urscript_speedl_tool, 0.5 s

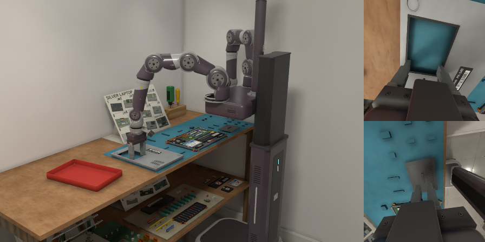R 301 698 2336, 1 100 -1, 82 -1 -57, 18. L -232 761 1858, -1 100 0, 62 1 79, 70. Base. Camera 785, 0 30 95, 100 0 0

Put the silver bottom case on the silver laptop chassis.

speedl(in_tool([-0.001, 0.000, 0.000, 0.00, 0.00, 0.00]), a=5) # right
rq_move(207) # right
speedl(in_tool([-0.003, 0.102, -0.107, 0.00, 0.00, 0.35]), a=5) # left
rq_move(52) # left
set_base([0.000, 0.000, 0.000])
